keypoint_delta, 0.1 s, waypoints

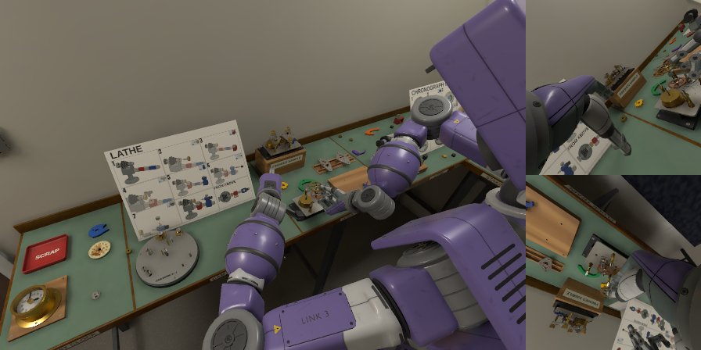R 201 604 605, -49 5 87, -10 99 -11, 0, tips 16 42 124, 17 54 126, 6 44 69, -10 41 60. L 33 596 575, -2 89 46, -9 45 -89, 96, tips 15 12 123, 24 -105 124, 6 -106 125, -10 -40 66. Base. Camera 713, 0 67 74, 100 0 0

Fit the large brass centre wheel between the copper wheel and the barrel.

R505516502492490495492499496t500504499i500494499m500500500r500500500 L500498499499501501499501501t500500500i499500500m499500500r500500500 B500500500
